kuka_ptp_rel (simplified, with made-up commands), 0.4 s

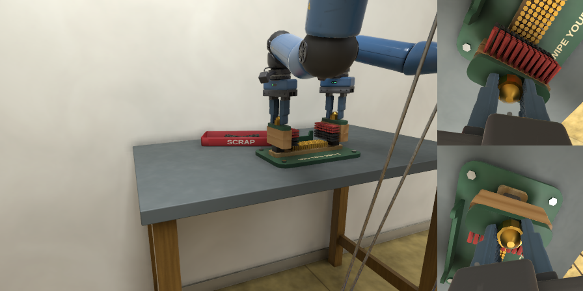R joints -14 8 98 0 -106 77, 469 -116 948, 0 0 -100, -88 -47 0, 27. L joints -17 9 96 0 -105 -56, 473 98 949, 0 0 -100, -95 -31 0, 27. Torso joints 812. Base. Camera -252 552 1083, 92 -32 -25, -34 -94 -3

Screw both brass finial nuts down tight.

R: PTP_REL {A1 0.03, A2 0.12, A3 -0.18, A4 0.06, A5 -0.10, A6 47.92}
R: GRIP(15.8)
L: PTP_REL {A1 -0.02, A2 0.08, A3 -0.12, A4 -0.01, A5 -0.11, A6 -47.90}
L: GRIP(15.8)
